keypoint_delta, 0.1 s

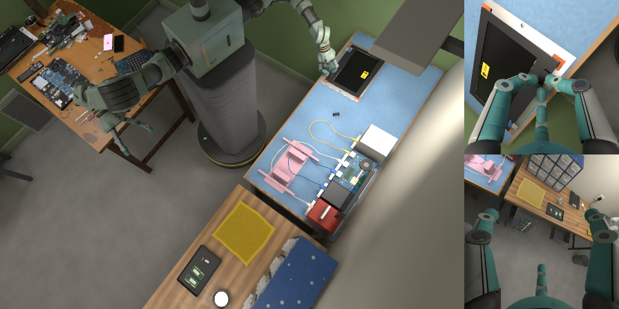R -487 927 372, 52 63 -57, -69 -8 -72, 142, tips 0 -82 147, 71 41 147, -71 41 147. L 406 1334 927, 35 90 -27, -89 22 -41, 16, tips 0 16 145, 13 -8 145, -14 -8 145. Base. Camera 1379, -10 94 32, 99 11 0

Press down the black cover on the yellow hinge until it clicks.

R500500500499500500499500500 L518498488486507518474514511t500496499i495503498m505502499 B500500500
